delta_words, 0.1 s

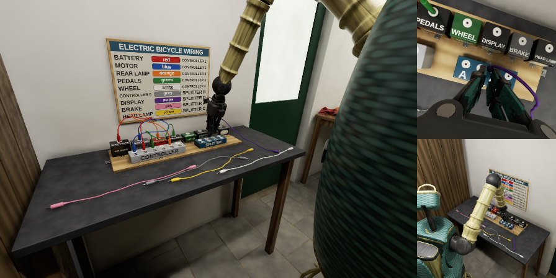R 26 305 910, -16 96 24, 85 1 52, 12. Base. Camera 408, 1 37 93, 100 -3 0

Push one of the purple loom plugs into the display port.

R left 26 down 3 away 45 tipaway 1 close 12 B500500500
